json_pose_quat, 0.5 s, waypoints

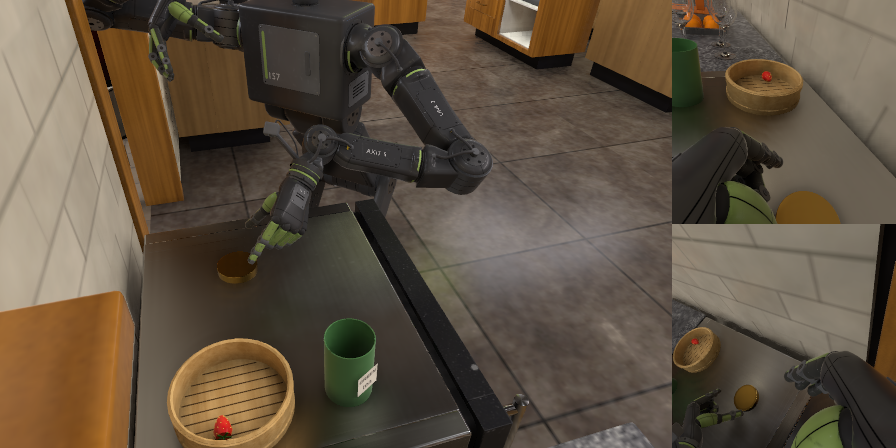R 351 -53 341, 8 78 -62, 86 -37 -36, 96, tips 15 -12 123, 21 106 124, 4 106 125, -13 107 122, -28 104 102. L 503 170 71, 45 -54 -71, -76 -65 1, 62, tips 15 7 125, 15 -97 126, 6 -43 74, -9 -41 66, -22 -40 59. Camera 1049 650 640, -70 -39 -60, -48 87 0
{"right": {"position": [0.351, -0.053, 0.341], "rotation": [0.361, -0.790, -0.431, -0.245], "gripper": 0.096, "thumb": [0.015, -0.012, 0.123], "index": [0.021, 0.106, 0.124], "middle": [0.004, 0.106, 0.125], "ring": [-0.013, 0.107, 0.122], "little": [-0.028, 0.104, 0.102]}, "left": {"position": [0.503, 0.170, 0.071], "rotation": [0.162, 0.841, -0.389, 0.341], "gripper": 0.062, "thumb": [0.015, 0.007, 0.125], "index": [0.015, -0.097, 0.126], "middle": [0.006, -0.043, 0.074], "ring": [-0.009, -0.041, 0.066], "little": [-0.022, -0.040, 0.059]}}

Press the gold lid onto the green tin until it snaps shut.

{"right": {"rotation": [0.361, -0.790, -0.431, -0.246]}, "left": {"position": [0.500, 0.166, 0.060], "rotation": [0.165, 0.839, -0.393, 0.337], "index": [0.015, -0.101, 0.125]}}
